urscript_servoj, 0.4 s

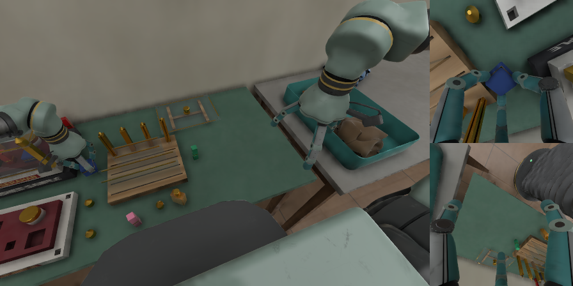R joints -21 112 28 138 -101 93 118, 299 -341 274, 0 0 -100, 0 100 0, 142, tips 0 -82 147, 71 41 147, -71 41 147. L joints 90 36 -116 74 -104 77 104, 578 282 69, 0 0 -100, 2 100 0, 44, tips 0 30 146, 27 -15 146, -27 -15 146. Torso joints 405. Base. Camera 94 -26 634, 58 -21 -79, -34 -94 0
servoj([-0.3732, 1.9530, 0.4844, 2.4131, -1.7557, 1.6286, 2.0547]) # right
rq_move(0) # right
set_thumb([0.000, -0.082, 0.147]) # right
set_index([0.071, 0.041, 0.147]) # right
set_middle([-0.071, 0.041, 0.147]) # right
servoj([1.5772, 0.6252, -2.0269, 1.2902, -1.8109, 1.3366, 1.8126]) # left
rq_move(175) # left
set_thumb([0.000, 0.030, 0.146]) # left
set_index([0.027, -0.015, 0.146]) # left
set_middle([-0.027, -0.015, 0.146]) # left
set_torso([0.405])
set_base([0.000, 0.000, 0.0000])

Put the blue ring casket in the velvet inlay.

servoj([-0.3720, 1.9524, 0.4842, 2.4142, -1.7560, 1.6293, 2.0552]) # right
servoj([1.6852, 0.8343, -2.0743, 1.5963, -1.8845, 1.3546, 1.8232]) # left
rq_move(201) # left
set_thumb([0.000, 0.017, 0.141]) # left
set_index([0.009, -0.005, 0.139]) # left
set_middle([-0.007, -0.005, 0.138]) # left
set_base([0.000, 0.000, 0.0001])
